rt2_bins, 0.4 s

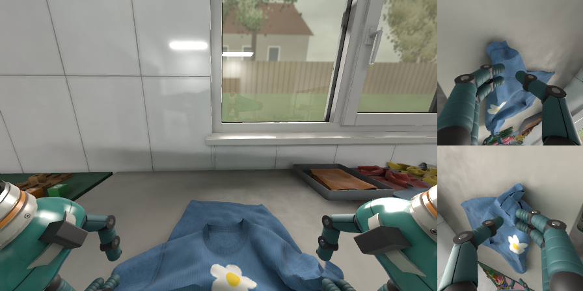R 359 -165 857, 43 15 -89, -90 4 -43, 20, tips 0 -19 145, 12 17 146, -12 18 146. L 362 164 855, 43 -14 -89, 90 13 42, 17, tips 0 17 145, 12 -16 146, -12 -16 146. Base. Head 0 15. Camera 202 0 1085, 97 0 -26, 0 -100 0

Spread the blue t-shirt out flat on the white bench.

0 128 128 133 128 128 128 180 128 124 128 128 132 128 128 132 128 128 128 133 128 128 128 183 128 132 128 128 123 128 128 123 128 128 128 128 128 128
